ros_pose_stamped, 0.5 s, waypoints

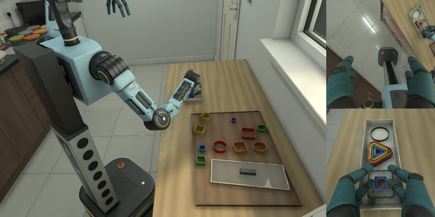R 550 -243 39, 50 40 -76, 62 -78 0, 30, tips 19 -23 131, 19 23 131, -19 21 131, -19 -22 131. L 437 168 477, 0 0 -100, 0 -100 0, 112, tips 19 66 131, 19 -66 131, -19 -66 131, -19 66 131. Base. Camera -335 -932 775, 54 59 -60, 68 -73 -10
right_pose: {position: {x: 0.5501, y: -0.2431, z: 0.0394}, orientation: {x: -0.887, y: -0.310, z: -0.324, w: 0.114}}
right_gripper: {position: 0.0299}
right_thumb: {thumb_x: 0.0186, thumb_y: -0.0231, thumb_z: 0.1313}
right_index: {index_x: 0.0186, index_y: 0.0230, index_z: 0.1313}
right_middle: {middle_x: -0.0186, middle_y: 0.0214, middle_z: 0.1308}
right_ring: {ring_x: -0.0186, ring_y: -0.0221, ring_z: 0.1309}
left_pose: {position: {x: 0.4373, y: 0.1678, z: 0.4771}, orientation: {x: -1.000, y: 0.000, z: 0.001, w: 0.000}}
left_gripper: {position: 0.1117}
left_thumb: {thumb_x: 0.0186, thumb_y: 0.0661, thumb_z: 0.1310}
left_index: {index_x: 0.0186, index_y: -0.0661, index_z: 0.1310}
left_middle: {middle_x: -0.0186, middle_y: -0.0661, middle_z: 0.1310}
left_ring: {ring_x: -0.0186, ring_y: 0.0661, ring_z: 0.1310}
base: {forward: 0.0000, left: 0.0000, turn_left: 0.000}

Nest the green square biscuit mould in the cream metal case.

right_pose: {position: {x: 0.5501, y: -0.2430, z: 0.0372}, orientation: {x: -0.887, y: -0.310, z: -0.323, w: 0.114}}
right_gripper: {position: 0.0354}
right_thumb: {thumb_x: 0.0186, thumb_y: -0.0257, thumb_z: 0.1312}
right_index: {index_x: 0.0186, index_y: 0.0260, index_z: 0.1312}
right_middle: {middle_x: -0.0186, middle_y: 0.0257, middle_z: 0.1311}
right_ring: {ring_x: -0.0186, ring_y: -0.0260, ring_z: 0.1312}
left_pose: {position: {x: 0.4375, y: 0.1679, z: 0.4771}, orientation: {x: -1.000, y: 0.000, z: 0.001, w: 0.000}}
